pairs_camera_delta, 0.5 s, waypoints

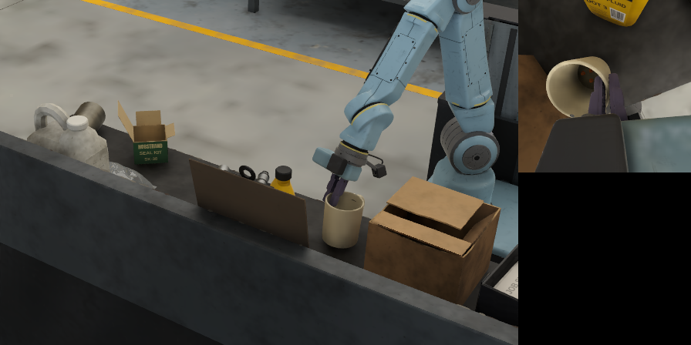R 153 56 1805, -37 91 20, -65 -41 64, 6. Camera 1100, 2 -84 -54

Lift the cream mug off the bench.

position x=-3 y=+2 z=+3 rotation rx=+0.2 ry=+0.5 rz=+0.9 grip=+13
